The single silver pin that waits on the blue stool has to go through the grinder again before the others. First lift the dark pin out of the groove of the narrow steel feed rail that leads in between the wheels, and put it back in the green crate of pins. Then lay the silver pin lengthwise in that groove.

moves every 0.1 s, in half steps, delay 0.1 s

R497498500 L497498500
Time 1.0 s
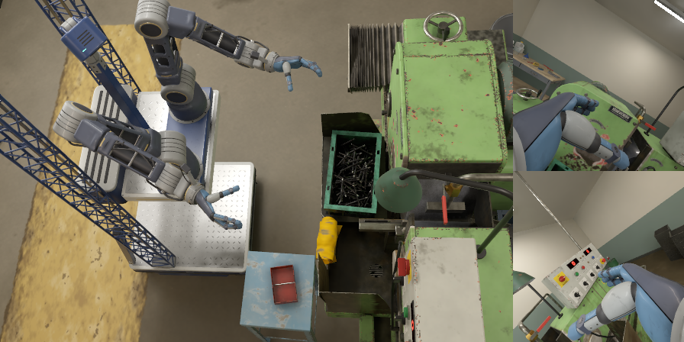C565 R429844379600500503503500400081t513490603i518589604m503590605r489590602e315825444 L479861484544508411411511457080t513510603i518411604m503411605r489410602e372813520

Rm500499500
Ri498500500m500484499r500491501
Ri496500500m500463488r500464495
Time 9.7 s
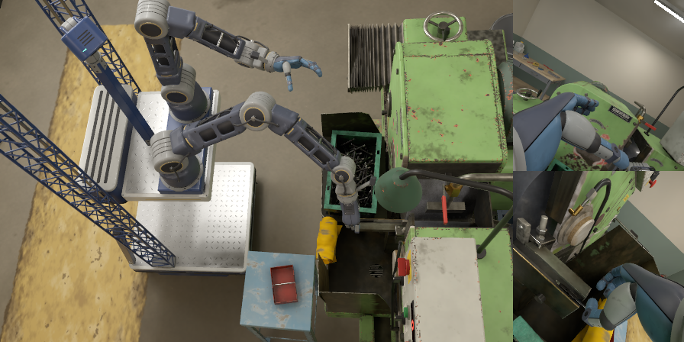C565 R512943394515599498492499400009t514523590i515553591m505536562r491534555e442864462 L479861484544508411411510457080t513510603i518411604m503411605r489410602e372813520

R496500509503500517500t500498501i499505502
R496498505503500510500r500500501
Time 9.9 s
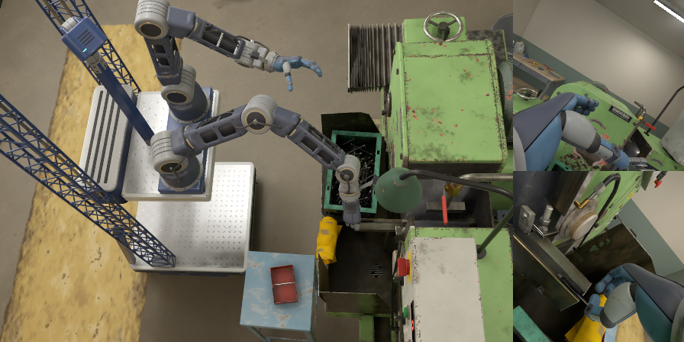C565 R512944395506600499492499400003t514527589i515549589m505536561r492534555e443866461 L479861484544508411411510457080t513510603i518411604m503411605r489410602e372813520

R497498500t500497501
hold
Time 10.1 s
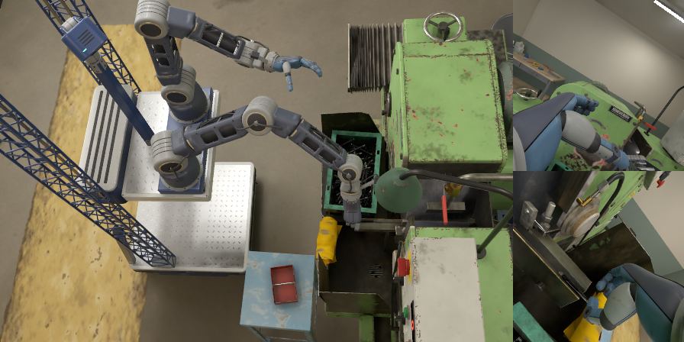C565 R511944396503600500492500400009t514524590i515555591m505536563r492534555e443867460 L479861484544508411411511457080t513510603i518411604m503411605r489410602e372813520

hold
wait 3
R497510500
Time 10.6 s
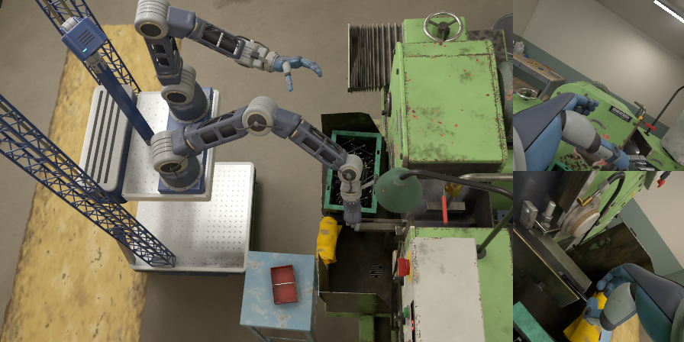C565 R511944396503600500492500400010t514523590i514556591m505536563r491534555e443867459 L479861484544508411411511457080t513510603i518411604m503411605r489410602e372813520

R497524500
R497528500
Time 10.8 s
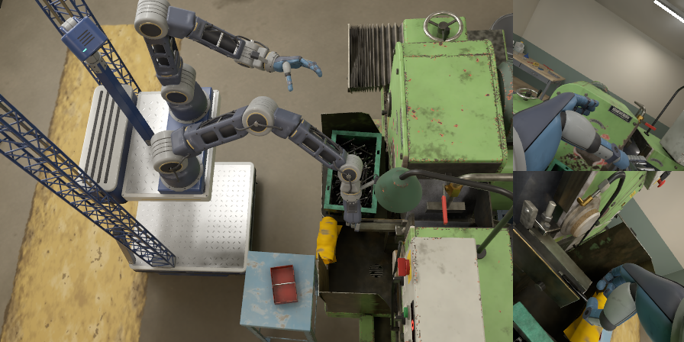C565 R511945396503600500492500400010t514523590i514556591m505536563r491534555e443868460 L479861484544508411411511457080t513510603i518411604m503411605r489410602e372813520

R497524500
R497514500
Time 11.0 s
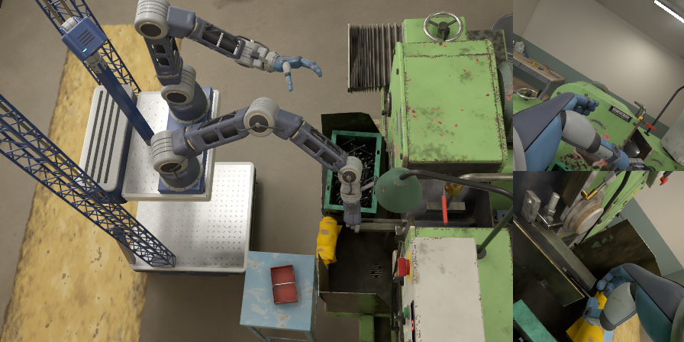C565 R511948396503600500492500400010t514523590i514556591m505536563r491534555e444870460 L479861484544508411411511457080t513510603i518411604m503411605r489410602e372813520

hold
hold
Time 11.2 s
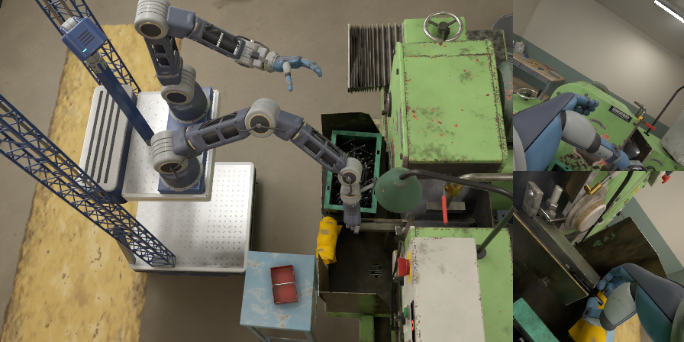C565 R511950396503600500492500400010t514523590i514556591m505536563r491534555e445871460 L479861484544508411411511457080t513510603i518411604m503411605r489410602e372813520

Rt500505500i500495500
hold
hold
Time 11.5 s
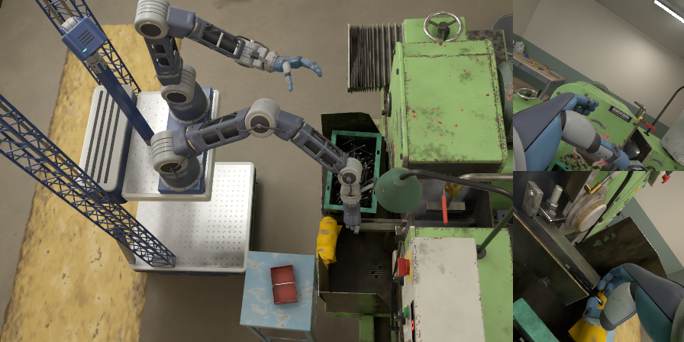C565 R511950396503600500492500400009t514524590i514555592m505536563r491534555e445871460 L479861484544508411411511457080t513510603i518411604m503411605r489410602e372813520

Ri501495500
Ri500495500
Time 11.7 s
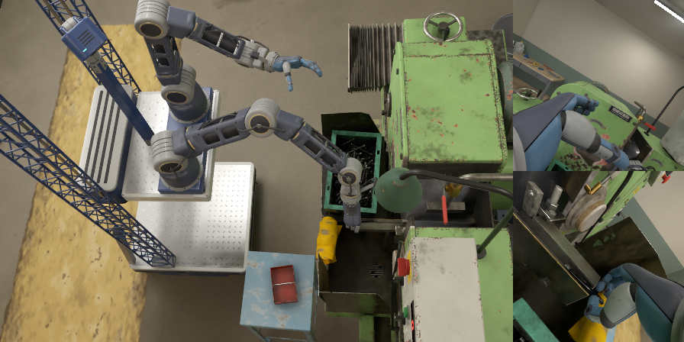C565 R511950396503600500492500400004t514527590i515551592m505536563r491534555e445871460 L479861484544508411411511457080t513510603i518411604m503411605r489410602e372813520

Rt500501500i500495500
Rt500497500i500495500
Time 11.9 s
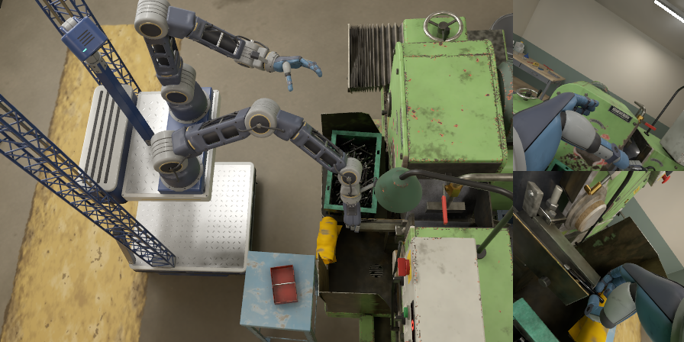C565 R511950396503600500492500400003t514528590i515550592m505536563r491534555e445871460 L479861484544508411411511457080t513510603i518411604m503411605r489410602e372813520

Ri501495499
Rt501502499i501498498m500500499
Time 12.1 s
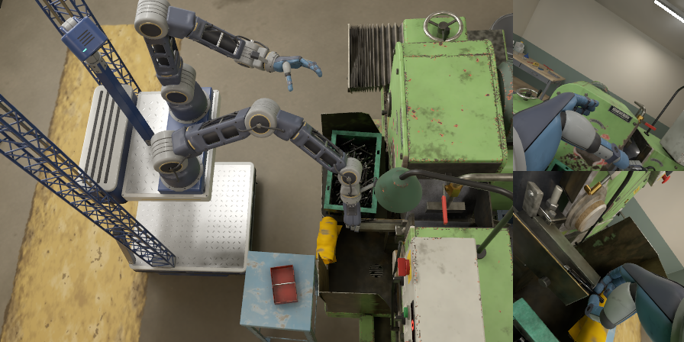C565 R511950396504600500492500400001t514528590i515547592m505536563r491534555e445871460 L479861484544508411411511457080t513510603i518411604m503411605r489410602e372813520

Rt501506498i501497497m500500498r500500498
Rt501507498m500500497
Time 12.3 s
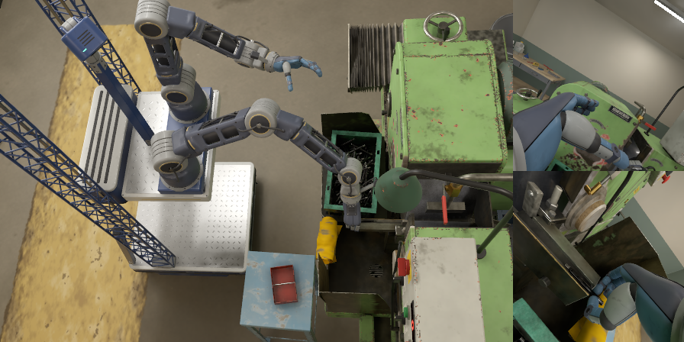C565 R511950396504600500492500400001t514526590i516544591m505536562r491534555e445871460 L479861484544508411411511457080t513510603i518411604m503411605r489410602e372813520

Rm500500497r500500497
Ri500497499m500500497
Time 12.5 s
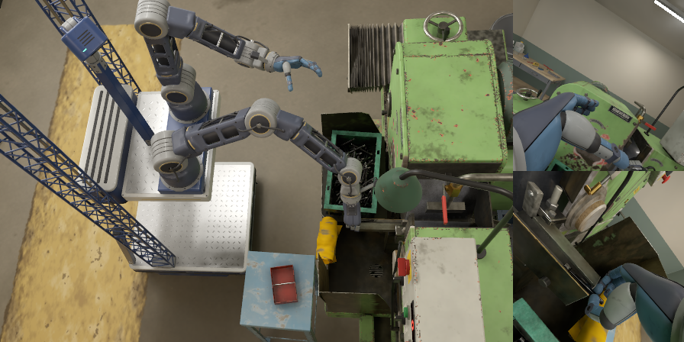C565 R511950396504600500492500400000t515529590i516544590m505536561r491534554e445871460 L479861484544508411411511457080t513510603i518411604m503411605r489410602e372813520

Rm500500497r500500498
R497498500r500500498
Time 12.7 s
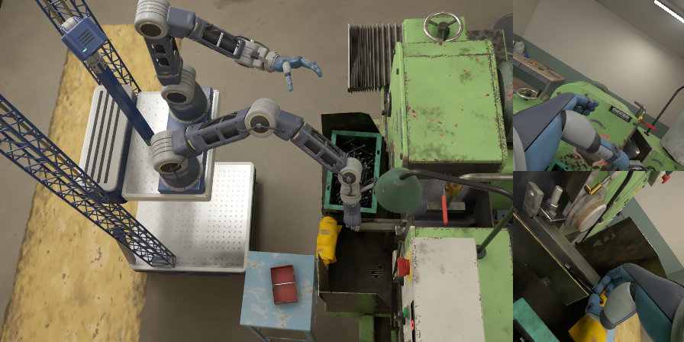C565 R511950396504600500492500400000t515529590i516544591m505536559r492534552e445871460 L479861484544508411411511457080t513510603i518411604m503411605r489410602e372813520

Ri501496498m500500497r500500498
Re499494487
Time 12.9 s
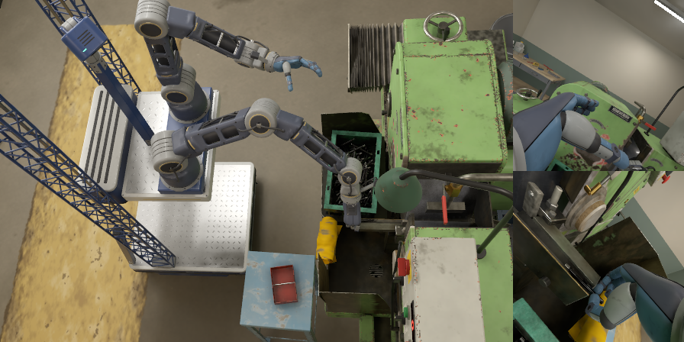C565 R511950396504600500492500400000t515529590i516544591m505536557r492534551e445871460 L479861484544508411411511457080t513510603i518411604m503411605r489410602e372813520

Rm500500498r500501498e497486473
Rm500500498r500501498e495482466
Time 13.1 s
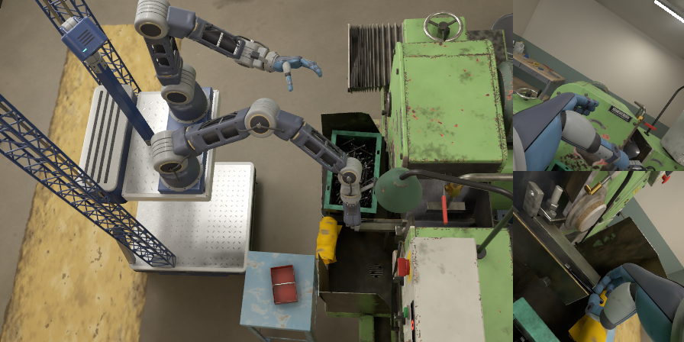C565 R511950396503600500492500400000t515529590i516544591m505537555r492534550e444870459 L479861484544508411411511457080t513510603i518411604m503411605r489410602e372813520

Re494484464
Re494486464
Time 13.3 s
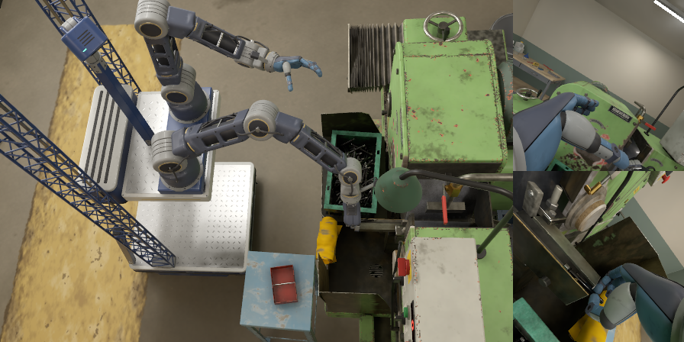C565 R511950396504600500492500400000t515529590i516544591m505537554r491535549e444868455 L479861484544508411411511457080t513510603i518411604m503411605r489410602e372813520

Rm500501499r500501498e494486461
Re494488461
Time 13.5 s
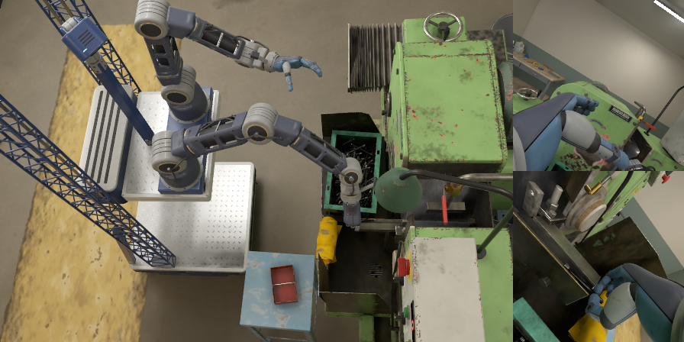C565 R511950396503600500492500400000t515529590i516544591m505537554r491535548e443866451 L479861484544508411411510457080t513510603i518411604m503411605r489410602e372813520

Re494492461
Re494494461
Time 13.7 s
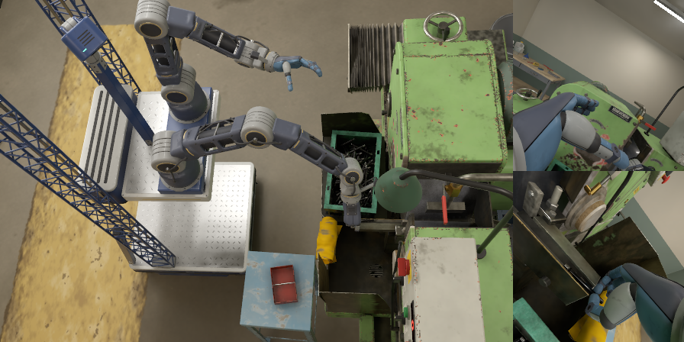C565 R511950396504600500492500400000t515529590i516544591m505537553r491536547e442864447 L479861484544508411411511457080t513510603i518411604m503411605r489410602e372813520

Re494496461
R497490500
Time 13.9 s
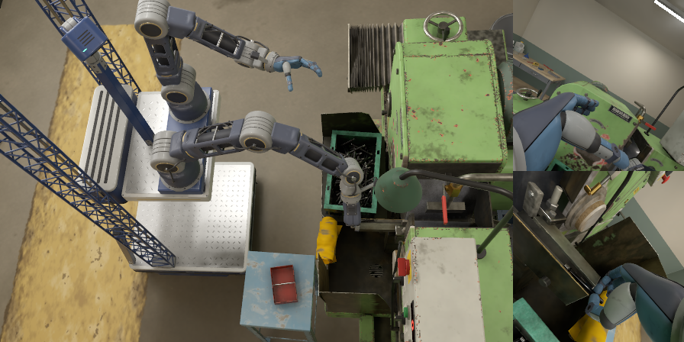C565 R511950396503600500492500400000t515529590i516544591m505538553r491536547e441863443 L479861484544508411411510457080t513510603i518411604m503411605r489410602e372813520

R497480500
R499468502t500504499i501495497
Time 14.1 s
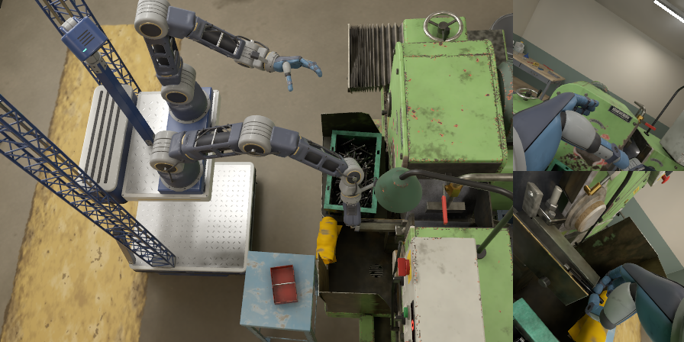C565 R511950396504600500492500400000t515529590i516544591m505538553r491536547e440863440 L479861484544508411411511457080t513510603i518411604m503411605r489410602e372813520

R499462504
R496466529500504497500
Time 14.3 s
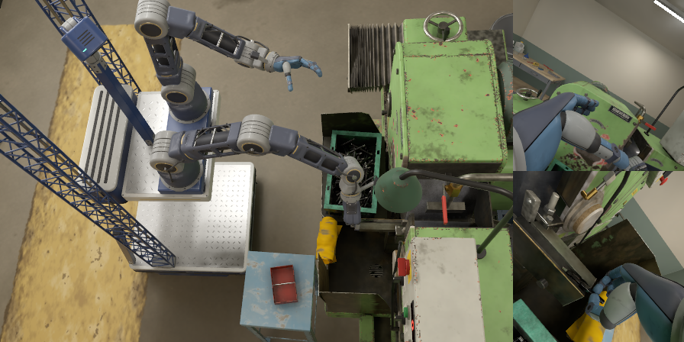C565 R511946396504600500492500400000t515529590i516544591m505538553r491536547e439861440 L479861484544508411411511457080t513510603i518411604m503411605r489410602e372813520

R495476558499506494500e492478529
R495490575498506493500
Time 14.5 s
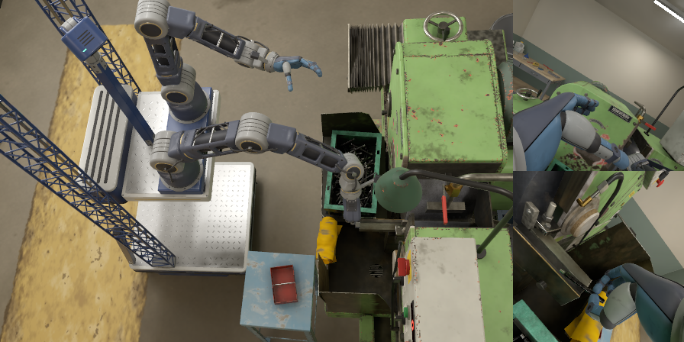C565 R511943399504600500491500400000t515529590i517544591m505538553r491536547e438859442 L479861484544508411411511457080t513510603i518411604m503411605r489410602e372813520

R493498584499506492500
R492502586499506492500
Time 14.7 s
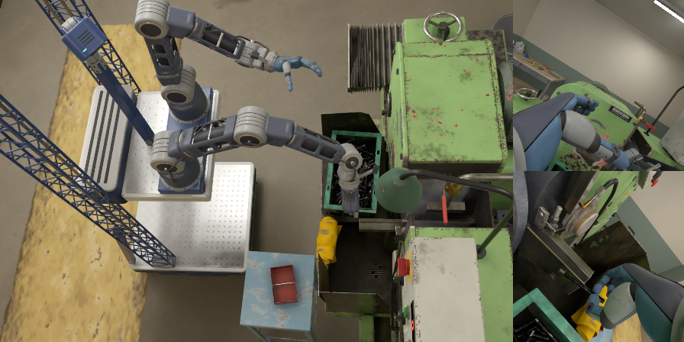C565 R511942407507600499489500401000t515529590i517544591m505538553r491536547e438856446 L479861484544508411411511457080t513510603i518411604m503411605r489410602e372813520

R492504586500506493500
R492514589500506493500
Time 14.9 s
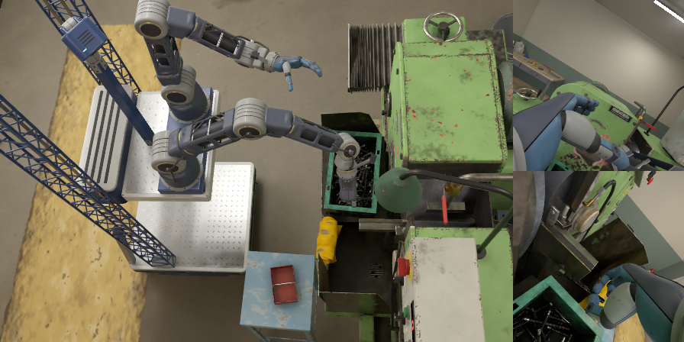C565 R511942416510599498487500401000t515529590i517544591m505538553r491536547e437855452 L479861484544508411411511457080t513510603i518411604m503411605r489410602e372813520

R492526589499506494500
R493540584498504496500e510522537
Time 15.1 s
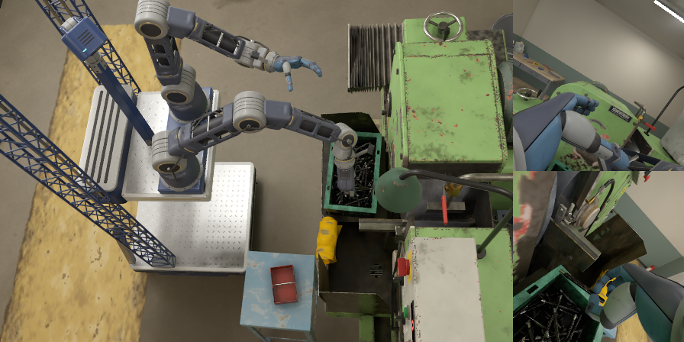C565 R510944426513599498484500401000t515529590i517544591m505538553r491536547e437854458 L479861484544508411411511457080t513510603i518411604m503411605r489410602e372813520

R495550578500502497500e513530529
R495550561
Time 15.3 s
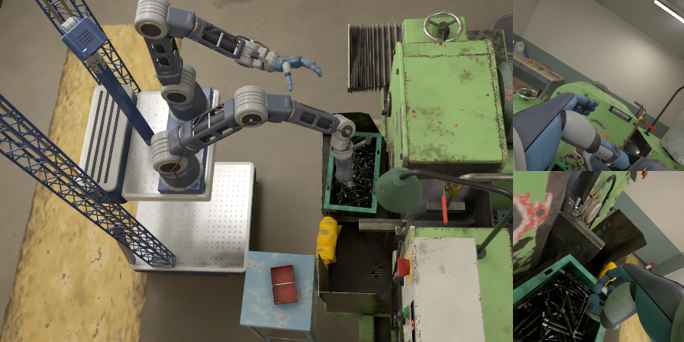C565 R510948435515599497483500402000t515529590i517544591m505538553r491536547e437857462 L479861484544508411411511457080t513510603i518411604m503411605r489410602e372813520

R495542544
R496524522
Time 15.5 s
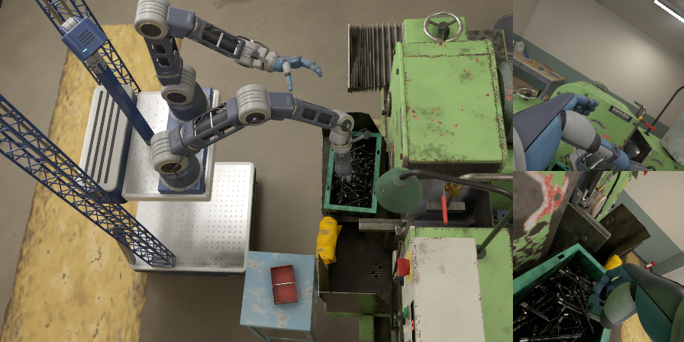C565 R510954443515599497482500402000t515529590i517544591m505538553r491536547e439860466 L479861484544508411411510457080t513510603i518411604m503411605r489410602e372813520

hold
hold
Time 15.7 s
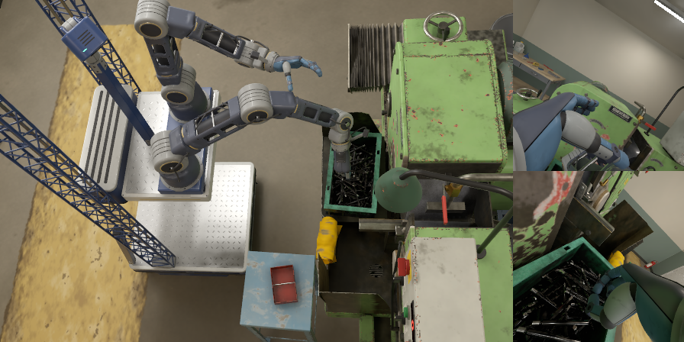C565 R509957445515599497482500402000t515529590i517544591m505538553r491536547e440862467 L479861484544508411411511457080t513510603i518411604m503411605r489410602e372813520

R499514504
R499532509
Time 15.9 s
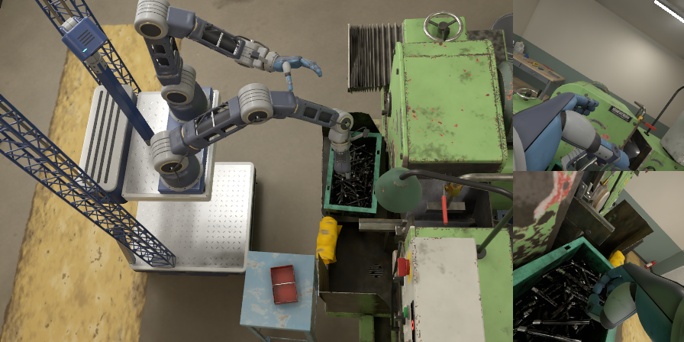C565 R509957445515599497482500402000t515529590i517544591m505538553r491536547e440862467 L479861484544508411411511457080t513510603i518411604m503411605r489410602e372813520

R499538509
R498532506
